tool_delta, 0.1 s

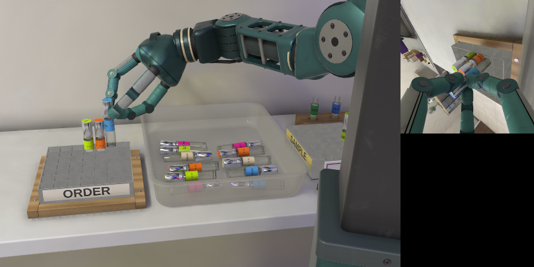R -143 321 767, -67 66 -33, 71 44 -55, 9, tips 0 -15 152, 7 4 149, -14 8 152. Base. Camera 427, 0 43 90, 100 -1 0

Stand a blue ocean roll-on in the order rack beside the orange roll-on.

R500500500499501500491t500506497i500500500m507494496
